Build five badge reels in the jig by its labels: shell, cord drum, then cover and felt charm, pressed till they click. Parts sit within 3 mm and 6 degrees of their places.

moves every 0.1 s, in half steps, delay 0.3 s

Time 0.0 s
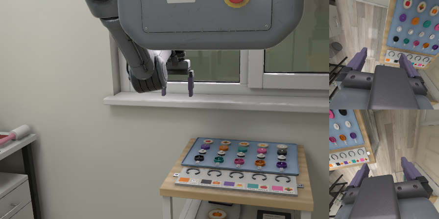C514 R643565532500600500596500471094e661468468 L511575599500600500596500471094e488539516

hold
B502503501
B506510503
B512520506
B517529510
B522538512
B526545514
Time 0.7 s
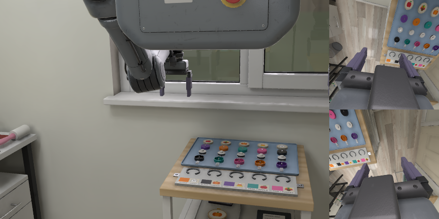C514 R640565535500600500596500472094e660468470 L508575601500600500596500472094e486539517

B529550516
B531554518
B533555518
B533555518
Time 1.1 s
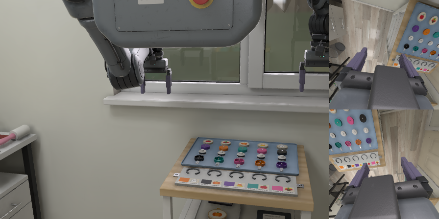C514 R622565555500600500597500476094e646468488 L487575615500600500597500476094e471539529

B531553517
B528550516
B525545514
B522538512
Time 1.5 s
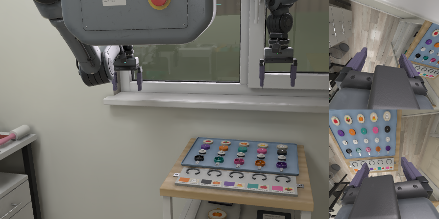C514 R596565581500600500598500481094e624468515 L458575634500600500598500481094e447539547

B518529509
B512520507
B506510504
hold
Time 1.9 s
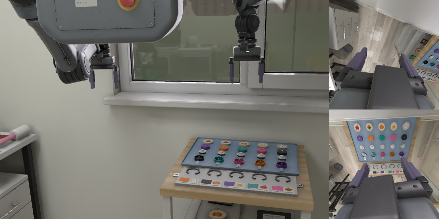C514 R574565600500600500599500485094e604468537 L434575647500600500599500485094e426539560

hold
hold
hold
hold
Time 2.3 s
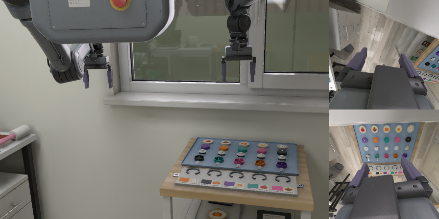C514 R570565604500600500599500486094e598468543 L430575649500600500599500486094e420539563

hold
R498520492500502500460
R497542482500504500460
R496566470500506500460
R495580466500508500462
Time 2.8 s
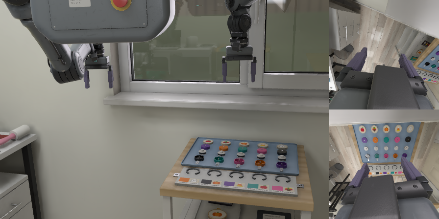C514 R570565604500600500599500486094e598468542 L430575649500600500599500486094e420539563

R495588462500508500500
R495588462502508500500e501536496
R495590462502508500500e499536496
R493590463500508500500e496542499
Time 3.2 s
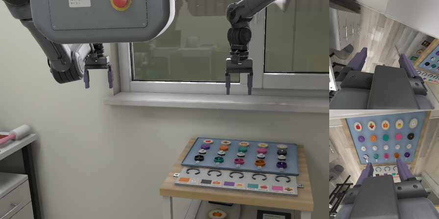C514 R569579598500600499598500482061e599475541 L430575649500600500599500486094e420539563

R494590460500508500500e494544499
R495588462500508500500
R495586464500508502500
R495586466502508502500
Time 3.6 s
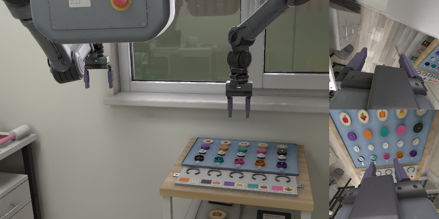C514 R568599590500600500597500476052e599484541 L430575649500600500599500486094e420539563

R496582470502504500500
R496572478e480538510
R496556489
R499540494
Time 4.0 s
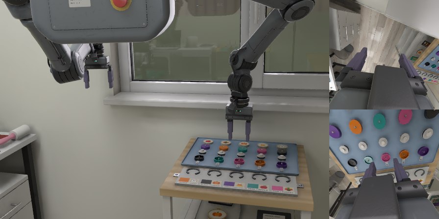C514 R567618581500600500595500470052e597494540 L430575649500600500599500486094e420539563

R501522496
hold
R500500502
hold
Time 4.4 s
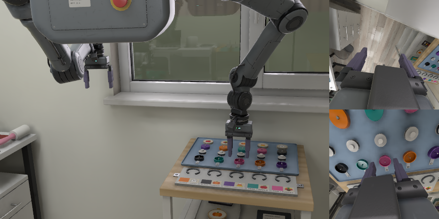C514 R566632578500600500595500470052e593502542 L430575649500600500599500486094e420539563

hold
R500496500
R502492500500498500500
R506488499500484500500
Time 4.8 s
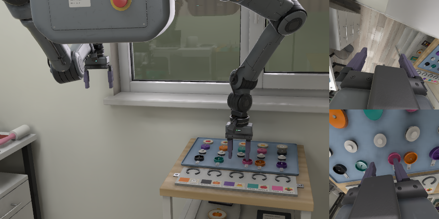C514 R566633578500600500595500470052e592503542 L430575649500600500599500486094e420539563

R508488498500470500500
R514492497500464500500e508496490
R520494498500464500500
R522496496498464500500
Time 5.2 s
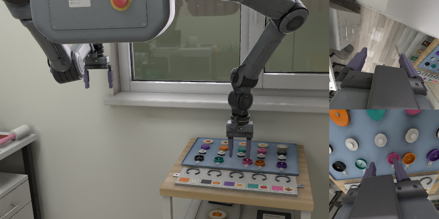C514 R567631578500600500597500478052e593501542 L430575649500600500599500486094e420539563

R518498499500462500500e505498495
R516502499500462500500e506504491
R514504497500464500500
R510506498500464500500
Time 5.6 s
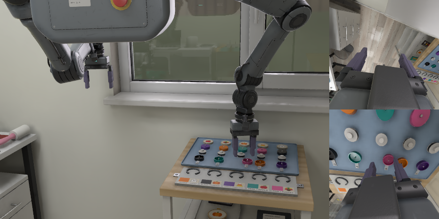C514 R571629577500600500600500506052e595500540 L430575649500600500599500486094e420539563

R506508501500464500500
R502508502500464500500e497508496
R502506500500466500500
R502504498500480500500
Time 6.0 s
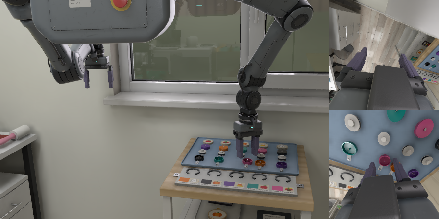C514 R574631577500600500594500534052e595500539 L430575649500600500599500486094e420539563

R500502500
hold
hold
hold
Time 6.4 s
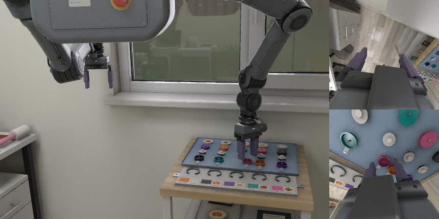C514 R574632577500600500586501552052e595501539 L430575649500600500599500486094e420539563

R500510500
R500518500500500498480
R498518500
R498512500
hold
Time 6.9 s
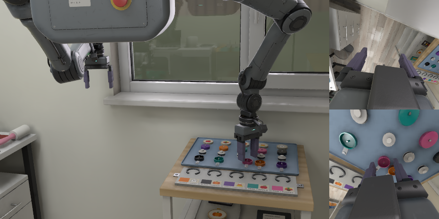C514 R574633577500600500586500551052e594502539 L430575649500600500599500486094e420539563

hold
hold
hold
R500500500500500500493
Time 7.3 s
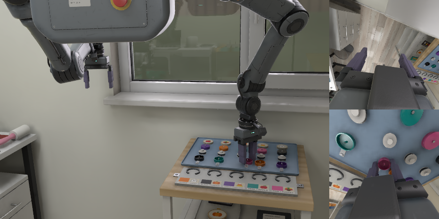C514 R574635577500600500586500552037e593504540 L430575649500600500599500486094e420539563

R500500500500500500504
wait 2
R500484500
R503470495
R519472472
R530480443500498502500
R540488421500496502500e545480430
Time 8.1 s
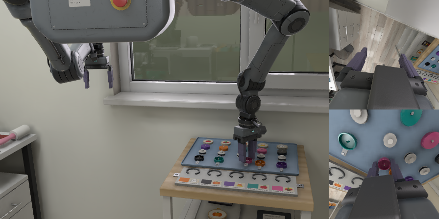C514 R574633577500600500586500552037e594503540 L430575649500600500599500486094e420539563

R546494414500496500500e542484423
R547496409e536482426
R548496411500498500500e530478433
R545498416e524480434
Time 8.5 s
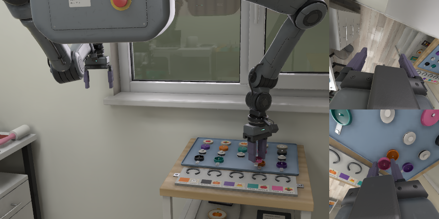C514 R581629563500600500585500553037e602498529 L430575649500600500599500486094e420539563

R540502423500498500500e518488435
R528510446e510498457
R518516468
R508512488
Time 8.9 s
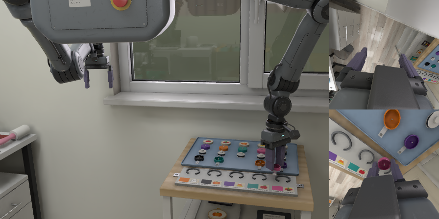C514 R591628544500600500584500554037e609493514 L430575649500600500599500486094e420539563

R503506495
hold
hold
hold
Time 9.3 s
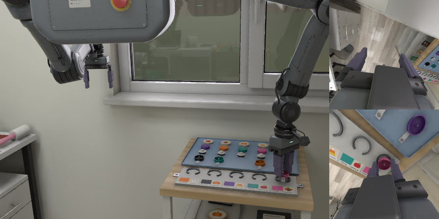C514 R595631538500600500584500555037e610494508 L430575649500600500599500486094e420539563

R498506500
R498512498
R498514498
R500512500500502500515
R502508500
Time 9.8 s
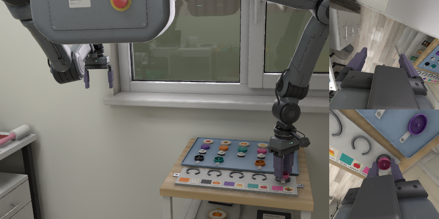C514 R594632538500600500584500555037e610494508 L430575649500600500599500486094e420539563

hold
hold
hold
hold
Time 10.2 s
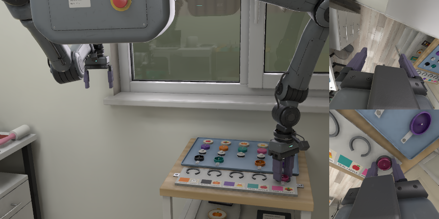C514 R594634538500600500584500554049e609496509 L430575649500600500599500486094e420539563

R500500500
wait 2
R500484500
R500470502500502500500
R504474511500512500500
R505486524500526500500
R506494529500532500500
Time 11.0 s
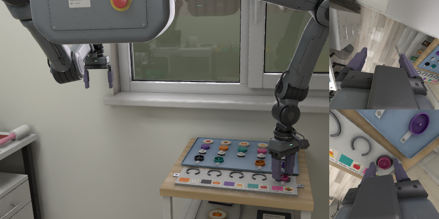C514 R594632538500600500584500554052e609495509 L430575649500600500599500486094e420539563

R508498531500532500500
R510500531500534500500
R508500533500534500500
R508500531500534500500
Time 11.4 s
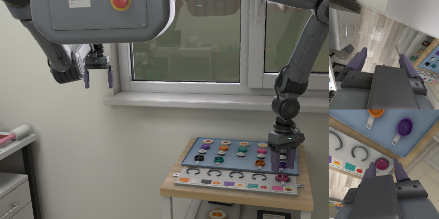C514 R596629543500600500593500537052e610494508 L430575649500600500599500486094e420539563

R510500533500534500500
R510500531500534500500
R508500533500534500500e492504524
R508500531500534500500e492504522
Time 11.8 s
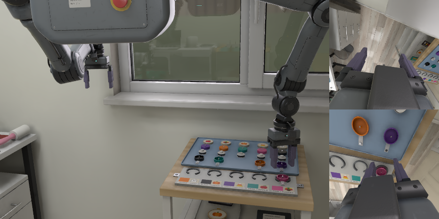C514 R598629550500600500599500511052e609495511 L430575649500600500599500486094e420539563

R508500533500532500500
R510502529500530500500
R508502531500526500500
R508504529500514500500
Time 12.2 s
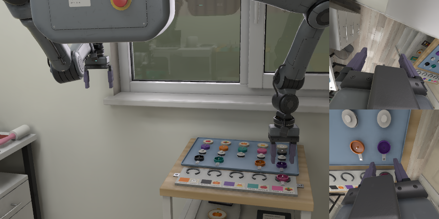C514 R600629557500600500599500485052e607497516 L430575649500600500599500486094e420539563

R507506527500504500500
R506510521
R505512515
R502510508
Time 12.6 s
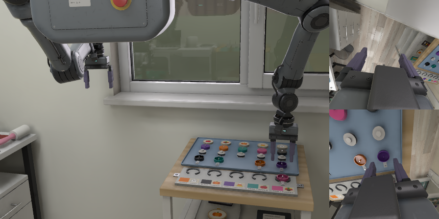C514 R602630564500600500595500470052e605499519 L430575649500600500599500486094e420539563

hold
hold
R502500500
hold
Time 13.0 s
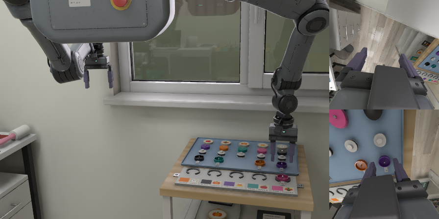C514 R602632566500600500595500470052e603502522 L430575649500600500599500486094e420539563

hold
R500510498
R500518498500500500480
R500516500
R500510502
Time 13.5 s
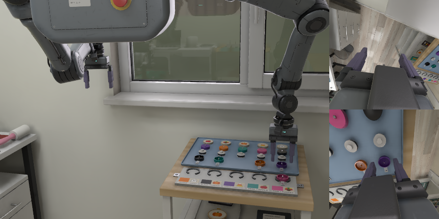C514 R603632566500600500595500470052e603502522 L430575649500600500599500486094e420539563

hold
hold
hold
hold
